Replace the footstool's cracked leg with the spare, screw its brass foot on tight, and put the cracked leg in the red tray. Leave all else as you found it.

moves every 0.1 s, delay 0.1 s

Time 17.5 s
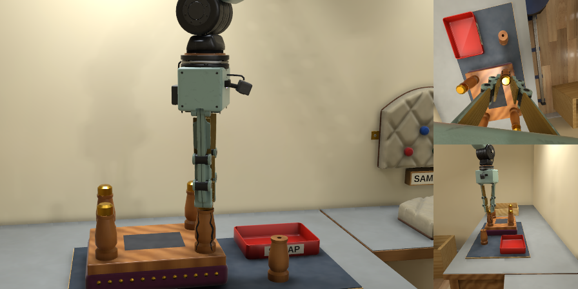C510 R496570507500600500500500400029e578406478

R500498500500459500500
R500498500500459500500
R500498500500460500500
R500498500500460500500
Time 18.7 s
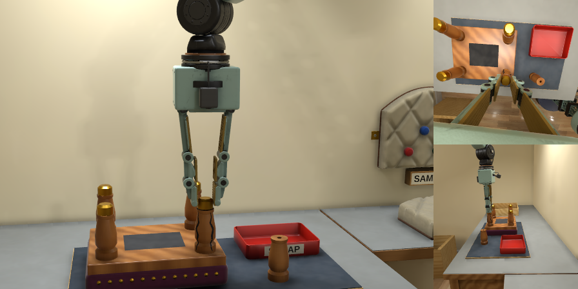C510 R496570507500600500596500527029e578406478

R500497501500460500500
R500497500500460500500
R500497500500462500500
R500497500500476500500
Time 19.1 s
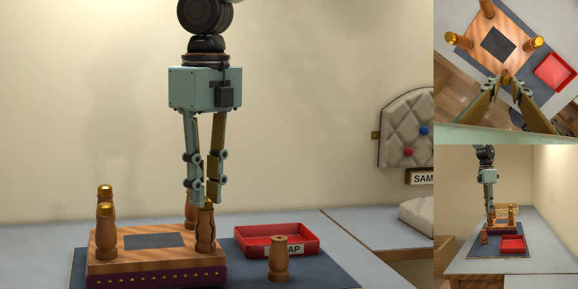C510 R496570507500600500564500577029e578406478

hold
hold
hold
R500498500500506500513
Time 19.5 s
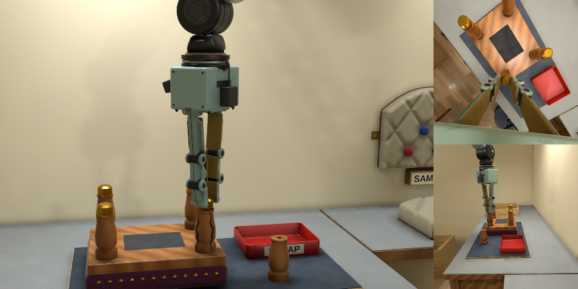C510 R496570507500600500552500585029e578406478

R500499500500513500500
R500500500500525500500
R500500500500535500500
R500501500500540500500
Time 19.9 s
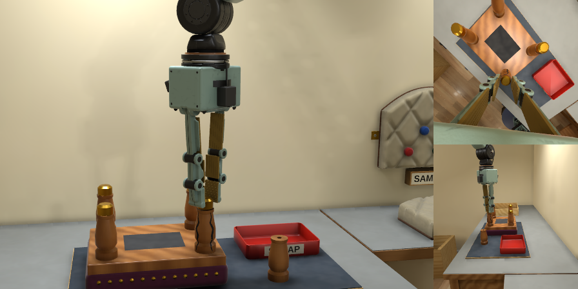C510 R496569507500600500574500568043e578406478

R500500500500540500500
R501500500500541500500
R501500500500541500500
R500500500500540500500
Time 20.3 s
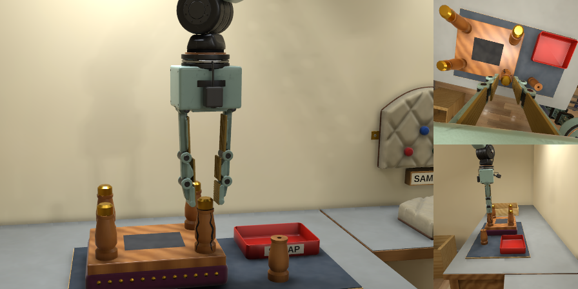C510 R496570507500600500599500513043e578405478

R500500500500540500500
R500500500500541500500
R500500500500541500500
R500500500500540500500
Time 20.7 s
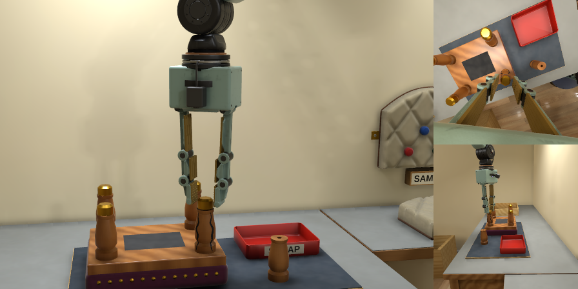C510 R496570507500600500588500453043e578405478

R500500500500540500500
R500500500500541500500
R500500500500541500500
R500500500500540500500
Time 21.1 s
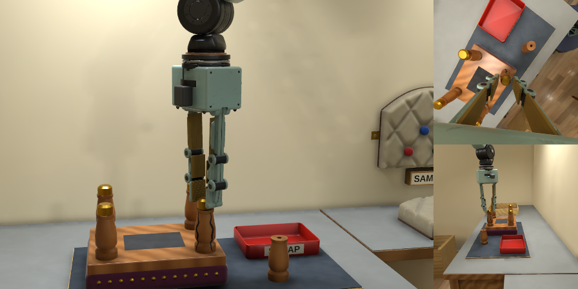C510 R496570507500600500545500411043e578405478

R500500500500540500500
R500500500500540500500
R500500500500540500500
R500500500500541500500
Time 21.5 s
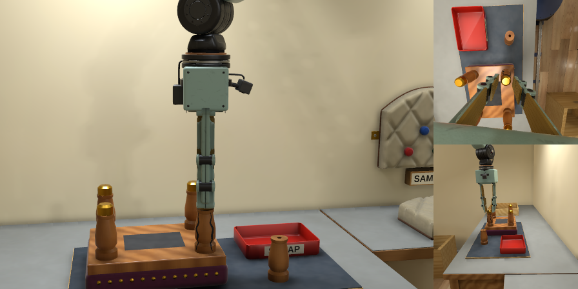C510 R496570507500600500493500400043e578405478

R500500500500541500500
R500500500500540500500
R500500500500540500500
R500500500500541500500
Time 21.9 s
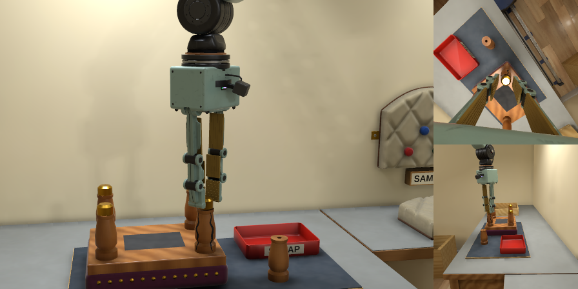C510 R496570507500600500431500427043e578406478

R500500500500540500500
R500500500500540500500
R500500500500541500500
R500500500500541500500
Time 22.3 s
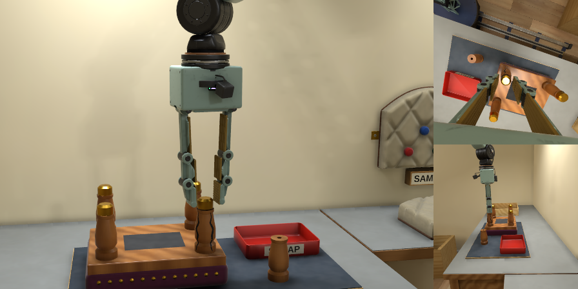C510 R496570507500600500402500480043e578406478

R500500500500540500500
R500500500500540500500
R500500500500540500500
R500500500500541501500
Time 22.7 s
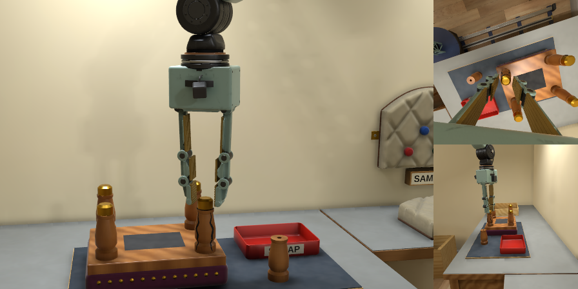C510 R496570507500600500409500540043e578406478

R500500500500541501500
R500500500500528500460
R500500500500506500460
R500500500500485500460
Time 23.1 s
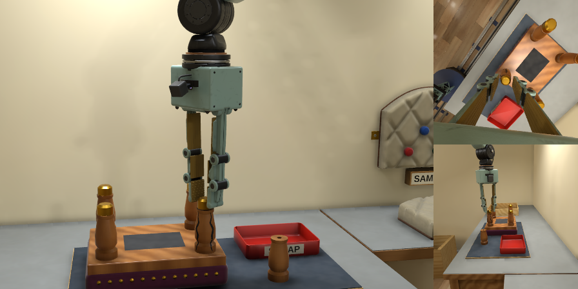C510 R496570507500600500437500578042e578406478

R500499500500470500462
R500500500500461500500
R500499500500459500500
R500499500500459500500
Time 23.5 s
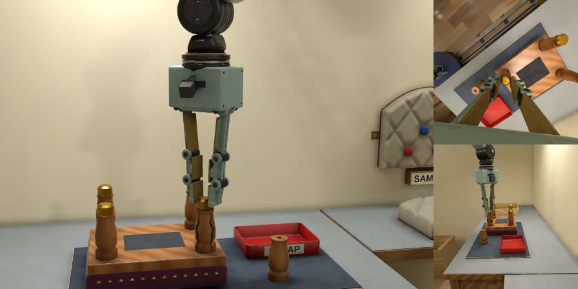C510 R496570507500600500409500542030e578406478

R500499500500459500500
R500499500500459500500
R500499500500460500500
R500499500500460500500
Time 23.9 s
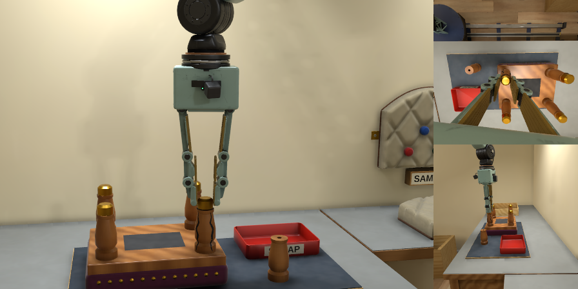C510 R496570507500600500402500481030e578406478

R500499500500459500500
R500499500500459500500
R500499500500460500500
R500499500500460500500
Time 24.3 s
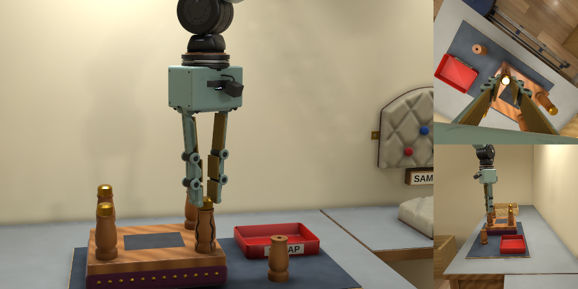C510 R496570507500600500430500428030e578406478

R500499500500459500500
R501499500500459500500
R501499500500460500500
R501498500500460500500
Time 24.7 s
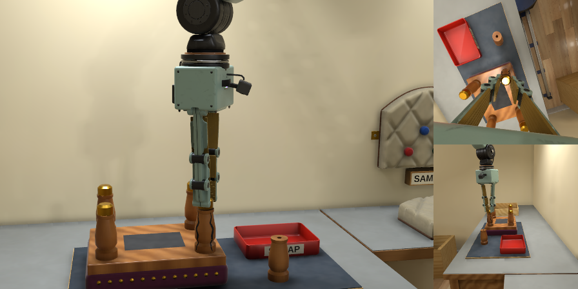C510 R496569507500600500485500401030e578406478

R501498500500460500500
R501498500500460500500
R501498500500459500500
R501498500500459500500
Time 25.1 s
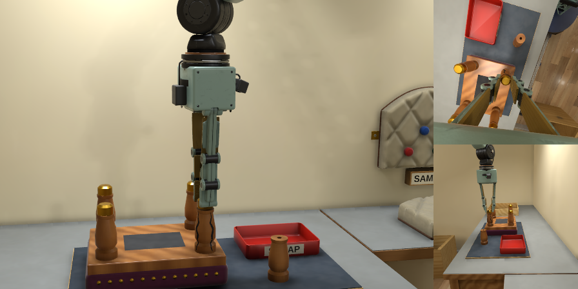C510 R496569507500600500544500410030e578406478

R500498500500460500500
R500498501500460500500
R500498501500459500500
R500498501500459500500
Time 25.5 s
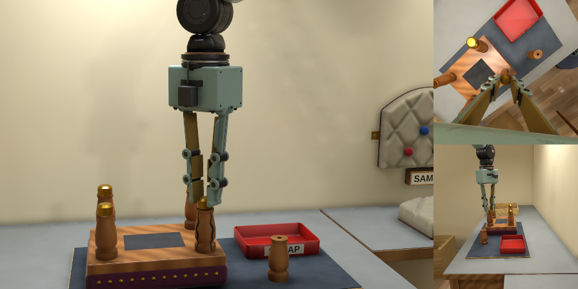C510 R496569507500600500584500445030e578406478

R500498500501460500500
R500498501501460500500
R500498501500460500500
R500498501500460500500
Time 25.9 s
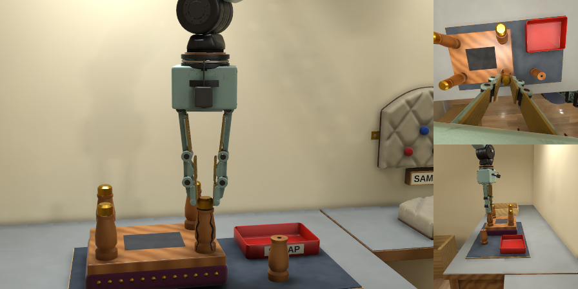C510 R496569507500600500599500511030e578406478

R500498501500459500500
R500497501500459501500
R500497501500460501500
R500497500501463500500
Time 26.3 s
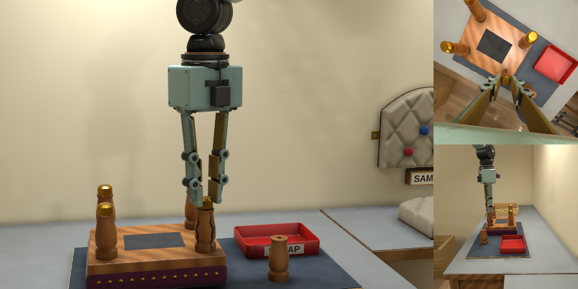C510 R496569507500600499575501567030e578406478

R500497500501476500500
hold
hold
hold
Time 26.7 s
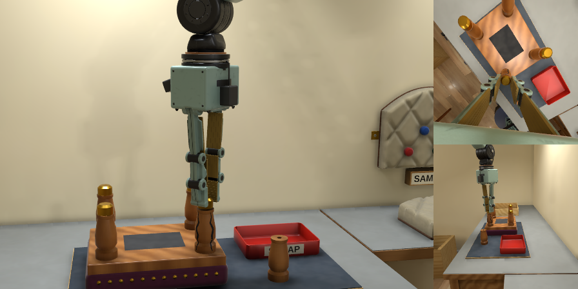C510 R496569507500600500553500585030e578405478

R500499501500506500513
R500500501500513500500
R500500500500525500500
R500500500500536500500
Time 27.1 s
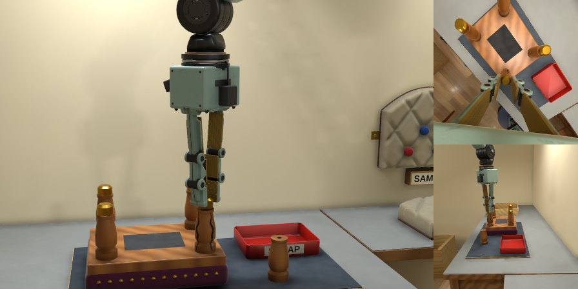C510 R496569507500600500560500580030e578406478

R500500500500540500500
R500501500500541500500
R500501500500540500500
R500500500500540500500
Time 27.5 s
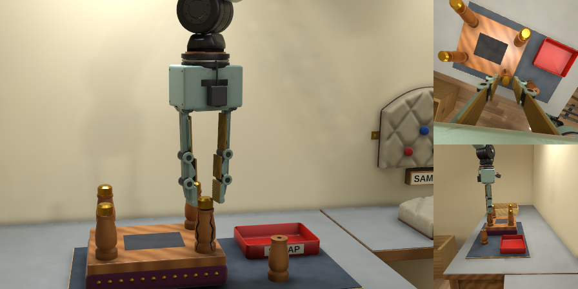C510 R496569507500600500596500527043e578406478

R500500500500541500500
R500500500500541500500
R500500500500540500500
R500500500500540500500
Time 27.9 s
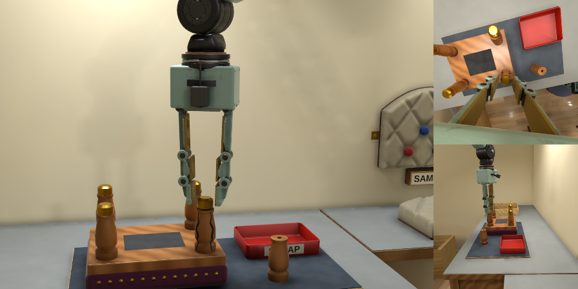C510 R496569507500600500594500467043e578405478

R500500500500541500500
R500500500500541500500
R500500500500540500500
R500500500500540500500
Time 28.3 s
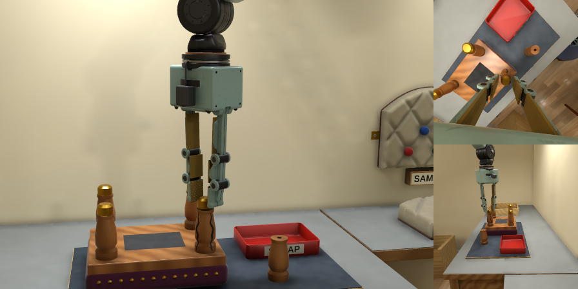C510 R496569507500600500564500423043e578405478

R500500500500540500500
R500500500500541500500
R500500500500541500500
R500500500500540500500
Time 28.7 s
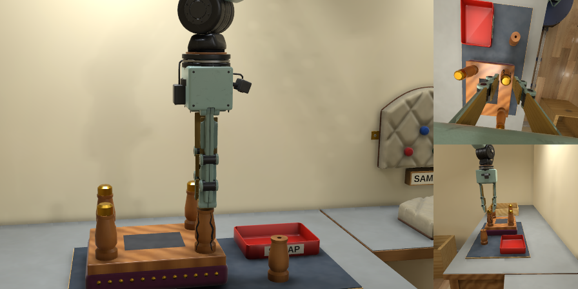C510 R496569507500600500500500400043e578405478

R500500500500540500500
R500500500499540500500
R500500500499541500500
R500500500500541500500
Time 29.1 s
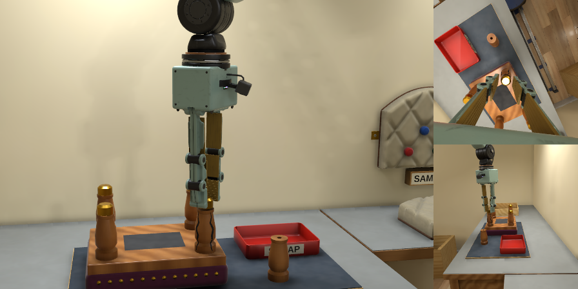C510 R496569507500600500443500418043e578405478

R500500500500540500500
R500500500500540500500
R500500500500540500500
R500500499500540500500
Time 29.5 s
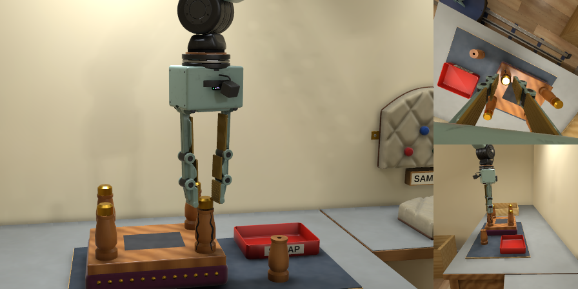C510 R496569507500600500406500466043e578405478

R500500500500541500500
R500499500500541500500
R500500500500540500500
R500500500500540500500
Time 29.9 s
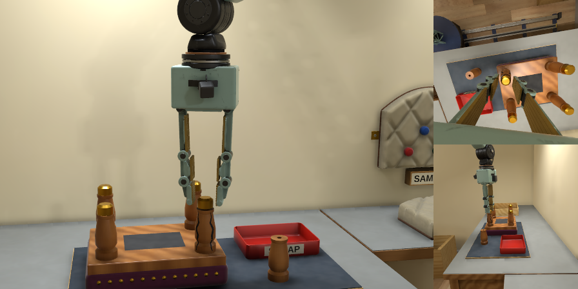C510 R496569507500600500404500527043e578405478

R500500500500541500500
R500500500500541500460
R500500500500526500460
R500500500500504500460
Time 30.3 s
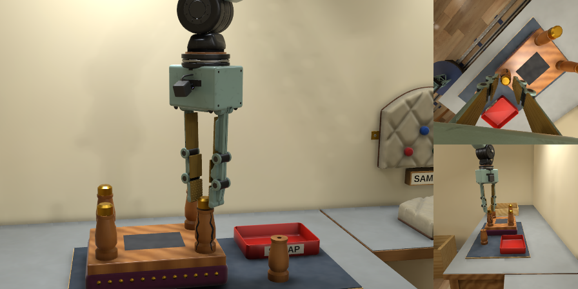C510 R496569507500600500435500576043e578405478

R500500500500483500500
R500500500500469500466
R500500500500461500500
R500500500500459500500
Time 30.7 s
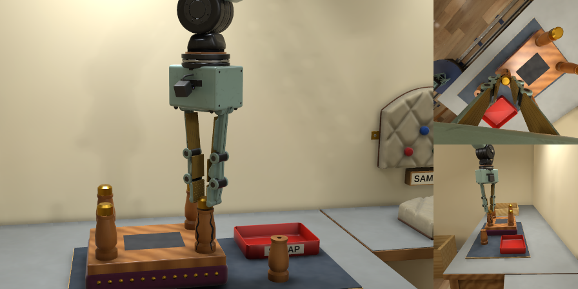C510 R496569507500600500415500553030e578405478

R500500500500459500500
R500500500500459500500
R500500500500459500500
R500499500500460500500
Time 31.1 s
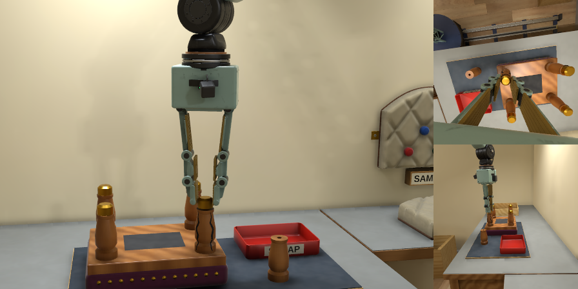C510 R496569507500600500400500494030e578405478

R500499500500460500500
R500499500500460500500
R500499500500459500500
R500499500500459500500
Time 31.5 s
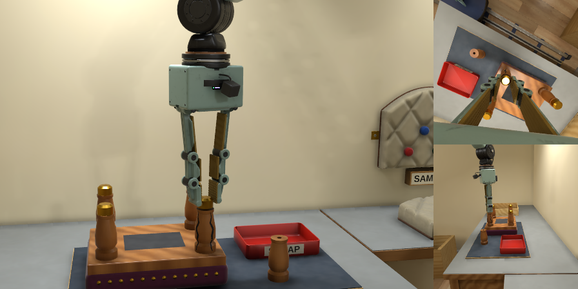C510 R496569507500600500422500438030e578405478

R500499500500460500500
R500499500500460500500
R500499500500459500500
R500499500500459500500
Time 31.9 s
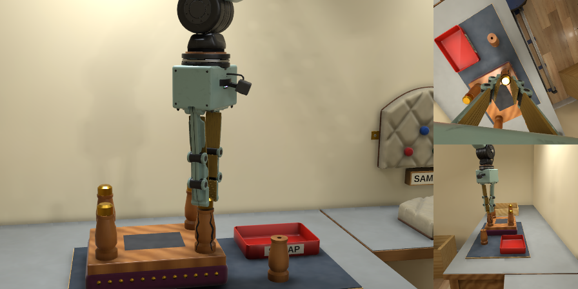C510 R496569507500600500472500404030e578405478

R500499500500460500500
R500499500500460500500
R500499500500459500500
R500499500500459500500
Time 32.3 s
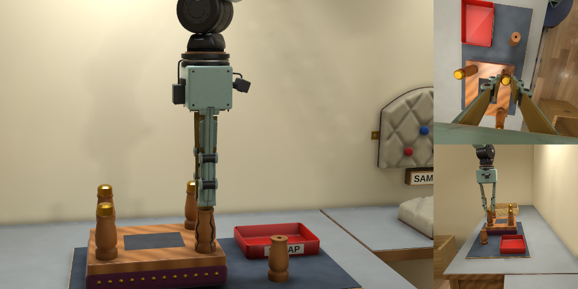C510 R496569507500600500532500405030e578405478

R500499500500460500500
R500498500500460500500
R500498500500459500500
R500498500500459500500
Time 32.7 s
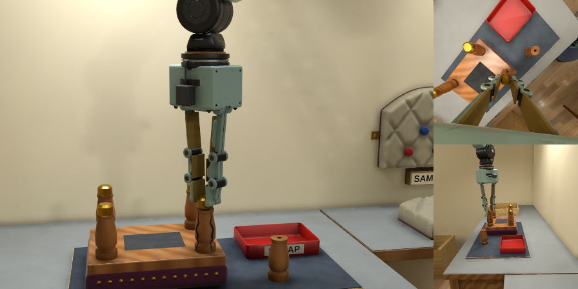C510 R496569507500600500581500441030e578405478

R500498500500460500500
R500498500500460500500
R500498500500459500500
R500498500500459500500
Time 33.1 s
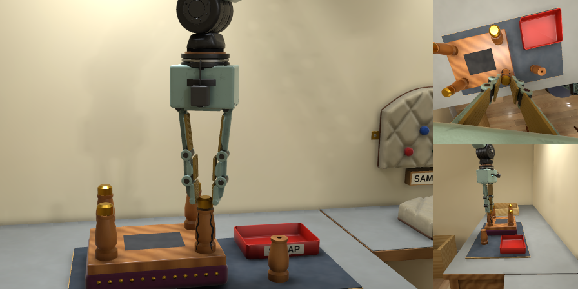C510 R496569507500600500600500499030e578405478

R500498500500459500500
R500498500500460500500
R500498500500460500500
R500498500500459500500
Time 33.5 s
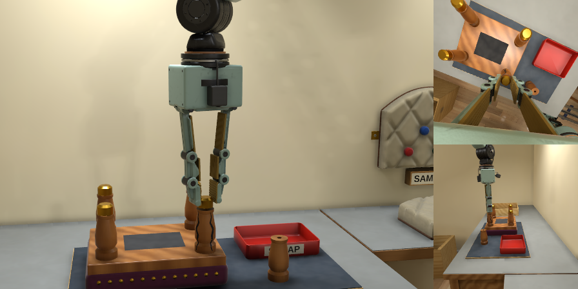C510 R496569507500600500582500557030e578405478

R500498500500464500500
R500498500500480500500
hold
hold
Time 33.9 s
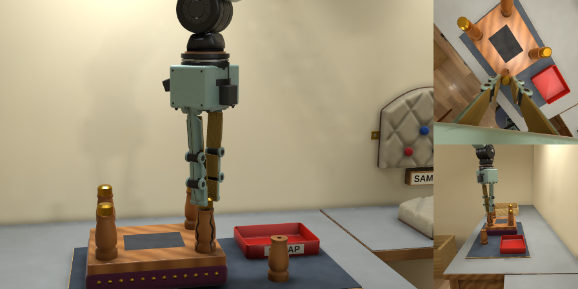C510 R496569507500600500553500585030e578405477

R500499500500506500513
R500500501500513500500
R500500501500525500500
R500500500500535500500
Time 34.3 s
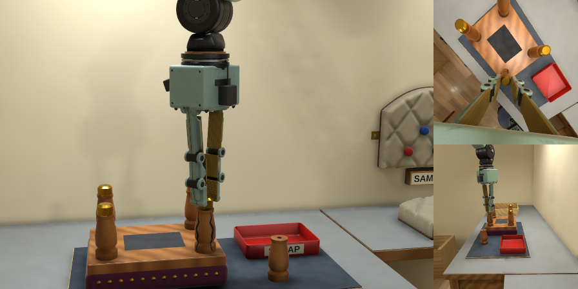C510 R496569507500600500564500577035e578405478

R500501500500540500500
R500501500500540500500
R500500500500540500500
R501500500500540500500
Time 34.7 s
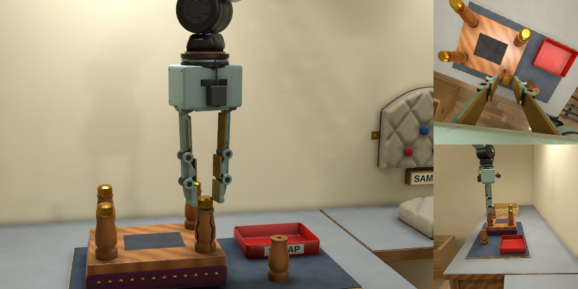C510 R496569507500600500596500528043e578406478

R500500500500540500500
R500500500500540500500
R500500500500541500500
R500500500500541500500
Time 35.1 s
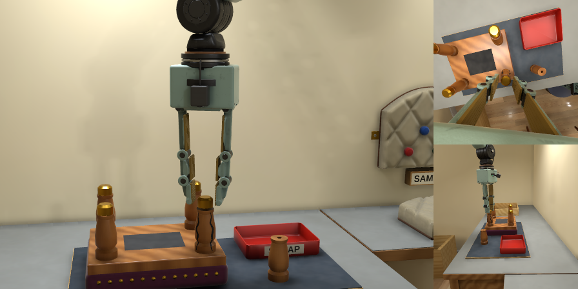C510 R496569507500600500595500468043e578405478

R500500500500540500500
R500500500500540500500
R500500500500540500500
R500500500500540500500
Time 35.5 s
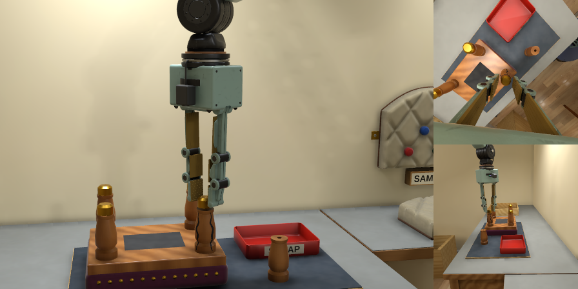C510 R496569507500600500559500419043e578405478

R500500500500540500500
R500500500500540500500
R500500500500540500500
R500500500500540500500
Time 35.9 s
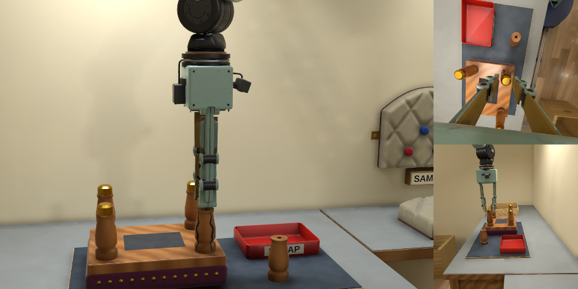C510 R496569507500600500502500400043e578405478

R500500500500540500500
R500500500500540500500
R500500500500540500500
R500500500500540500500
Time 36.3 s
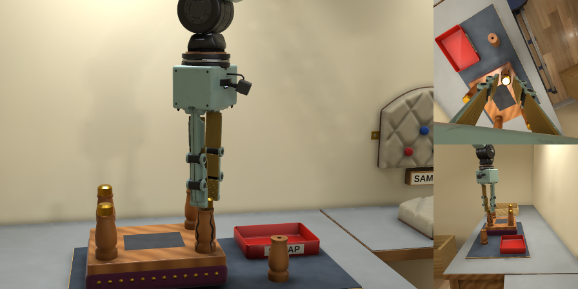C510 R496569507500600500445500417043e578405478

R500500500500540500500
R500500500500540500500
R500500500500540500500
R500500500500540500500
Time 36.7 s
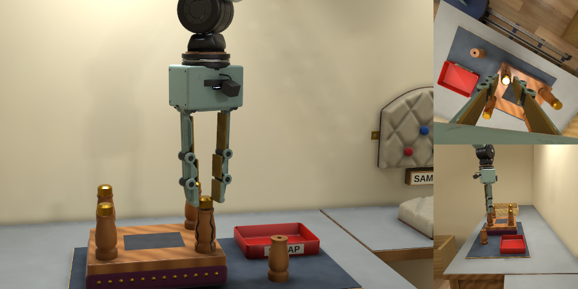C510 R496569507500600500407500463043e578405478

R500500500500540500500
R500500500500541500500
R500500500500541500500
R500500500500540500500
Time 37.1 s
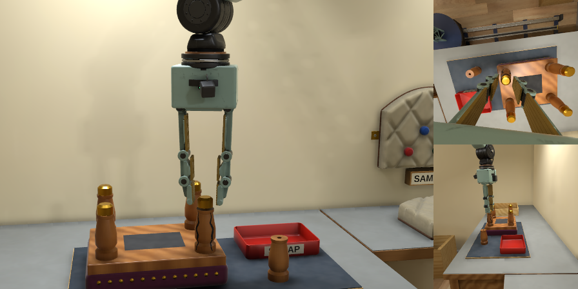C510 R496569507500600500403500524043e578405478

R500500500500540500500
R500500500500540500460
R500500500500526500460
R500500500500504500460
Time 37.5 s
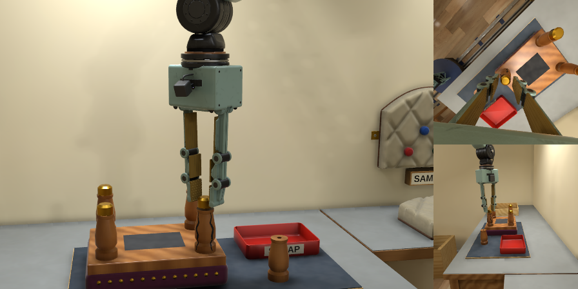C510 R496569507500600500432500574043e578406478

R500500500500483500500
R500500500500469500467
R500499500500461500500
R500499500500459500500
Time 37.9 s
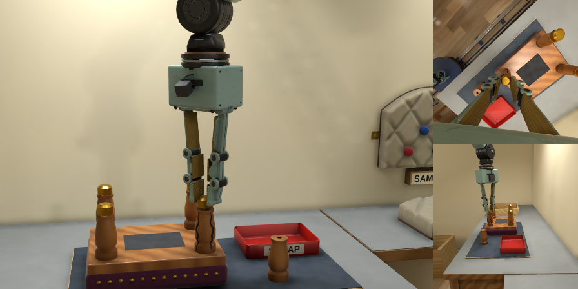C510 R496569507500600500414500550029e578405478

R500499500500459500500
R500499500500460500500
R500499500500460500500
R500499500500460500500
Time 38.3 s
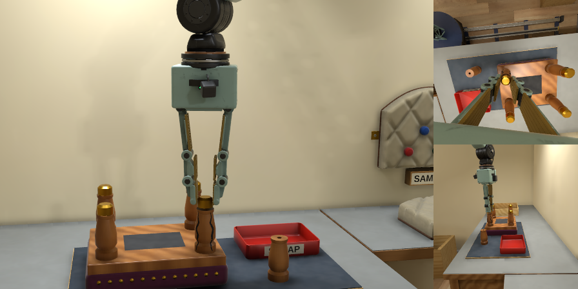C510 R496569507500600500400500491029e578405478

R500499500500460500500
R500499500500460500500
R500499500500459500500
R500499500500459500500
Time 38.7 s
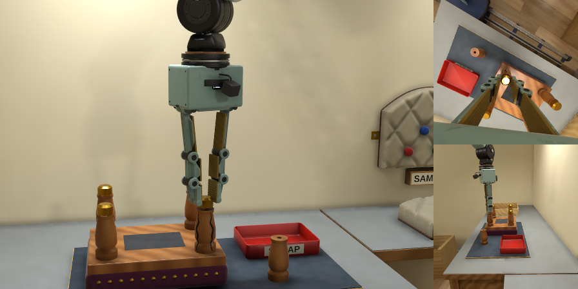C510 R496569507500600500423500436029e578405478

R500499500500460500500
R500499500500460500500
R500498500500460500500
R500498500500460500500
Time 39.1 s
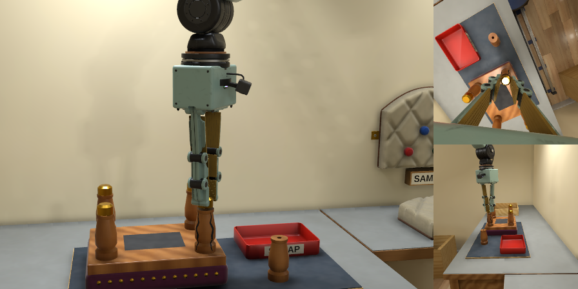C510 R496569507500600500474500403029e578405478

R501498500500460500500
R501498500500459500500
R500498501500460500500
R500498501500460499500
